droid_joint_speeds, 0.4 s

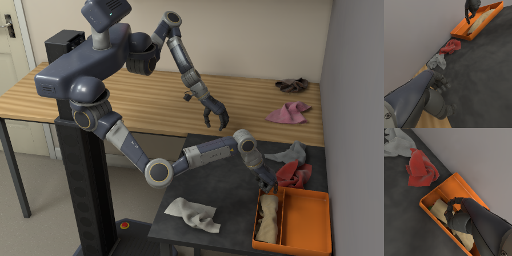R joints 11 61 -53 56 38 -76 16, 633 -74 87, -21 -6 -98, 94 26 -22, 0, tips 32 78 94, 29 110 121, 5 40 64, -10 38 59, -22 37 55. L joints 82 99 -123 128 33 -35 70, 381 272 112, 2 0 -100, -99 14 -2, 40, tips 15 -20 124, 21 -75 125, 4 -75 125, -12 -75 122, -28 -77 109. Torso joints 570. Base. Camera 761 -1295 1129, -25 81 -54, 96 29 -1

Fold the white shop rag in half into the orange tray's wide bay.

[-0.36, 0.14, 0.04, -0.34, 0.13, -0.29, 0.07, 1.00, 0.000, 0.000, 0.000, 0.000, 0.000, 0.000, 0.000, 0.000, 0.000, 0.000, 0.000, 0.000, 0.000, 0.000, 0.000, 0.00, 0.00, 0.00, 0.00, 0.00, 0.00, 0.00, 0.58, 0.000, 0.000, 0.000, 0.000, 0.000, 0.000, 0.000, 0.000, 0.000, 0.000, 0.000, 0.000, 0.000, 0.000, 0.000, 0.000, 0.000, 0.000, 0.000]
